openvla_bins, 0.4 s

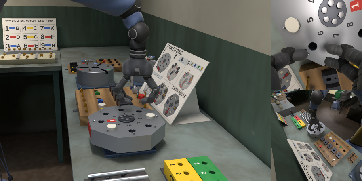R 3 47 1160, -3 94 33, -99 -6 8, 34, tips 0 -29 159, 15 28 160, -15 27 160. Camera 1356, 3 -94 -33

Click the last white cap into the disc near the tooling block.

77 115 181 131 48 99 58 128 128 128 128 128 128 128 128 128
